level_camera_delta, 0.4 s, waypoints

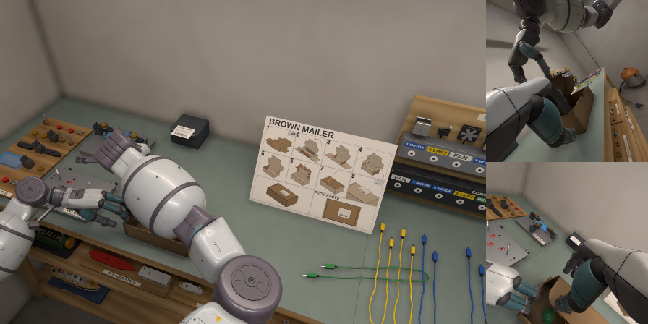R -278 812 798, 1 100 4, 11 -4 99, 55, tips 22 14 154, 30 89 155, 6 90 155. L -355 945 757, 61 79 5, -79 61 -1, 40, tips 21 -28 153, 30 -87 154, 5 -90 155. Base. Camera 1009, 2 68 74, 100 -3 0

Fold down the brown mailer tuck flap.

R505506506506501499483t499514499i500493499m500496500 L501520500496500505485t500500500i501499500m502525493 B500500500
